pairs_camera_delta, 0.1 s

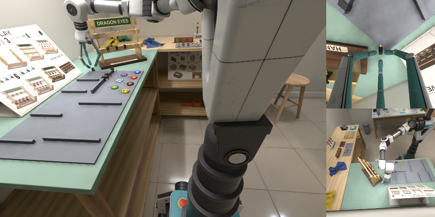R -428 -261 896, -10 69 71, -98 3 -17, 27, tips 0 -20 199, 17 10 200, -17 10 199. Base. Camera 1143, -5 -82 -58

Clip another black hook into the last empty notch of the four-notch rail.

position x=+0 y=+9 z=+8 rotation rx=-0.1 ry=+0.0 rz=+0.0 grip=-1 thumb thumb_x=+0 thumb_y=+0 thumb_z=+0 index index_x=+0 index_y=+0 index_z=+0 middle middle_x=+0 middle_y=+1 middle_z=+0 | base forward=+0 left=+0 turn_left=+0.0
